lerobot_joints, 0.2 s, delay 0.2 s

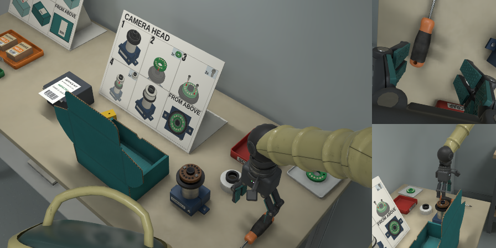R joints 143 11 40 112 -41 -50 66, 632 22 857, 1 1 -100, 13 99 1, 86. Torso joints 434. Camera -58 -207 1832, 60 39 -70, 54 -84 1
{"j1.pos": 142.7, "j2.pos": 10.5, "j3.pos": 39.7, "j4.pos": 112.1, "j5.pos": -40.8, "j6.pos": -49.7, "j7.pos": 65.7, "grip.pos": 77, "t1.pos": 434.3}

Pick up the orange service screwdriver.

{"j1.pos": 145.0, "j2.pos": 12.7, "j3.pos": 38.1, "j4.pos": 116.0, "j5.pos": -40.9, "j6.pos": -49.0, "j7.pos": 67.2, "grip.pos": 77, "t1.pos": 434.5}
